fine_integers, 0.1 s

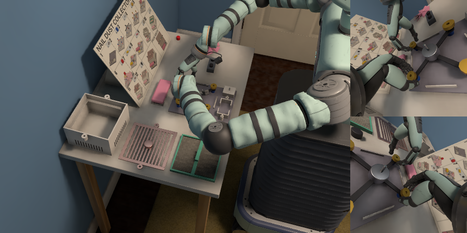R 533 -54 48, -1 -2 -100, 77 64 -2, 25, tips 13 20 105, 20 58 106, 5 59 105. L 534 57 46, -1 1 -100, -54 84 2, 26, tips 14 -20 104, 19 -58 106, 5 -58 106. Base. Camera 287 992 1166, 17 -60 -78, -96 -28 1
53334,-5408,4768,-13391,-28401,278,2536,1275,2023,10453,2022,5766,10565,471,5873,10496,53372,5701,4647,8834,-30102,-246,2595,1433,-1955,10414,1926,-5797,10558,523,-5824,10563,0,0,0

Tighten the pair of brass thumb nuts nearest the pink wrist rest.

53490,-5389,4877,-7128,-30578,49,2732,1262,1959,10454,2021,5938,10565,469,5955,10495,53453,5592,4690,14984,-27578,-95,2880,1331,-1919,10415,1916,-5959,10556,511,-6010,10564,-5,0,2
